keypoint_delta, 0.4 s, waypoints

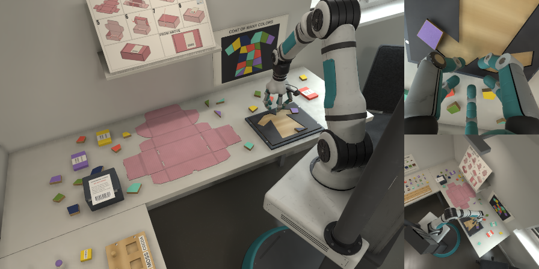R 298 834 1073, 1 100 0, -97 1 26, 45, tips 0 -31 146, 29 -9 147, 18 24 147, -18 25 147, -29 -10 147. Base. Camera 1688, -4 68 73, 100 6 0

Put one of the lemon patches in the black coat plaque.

R416504537504500501493498495t500500500i500500500m500500500r500500500l500500500 B500500500
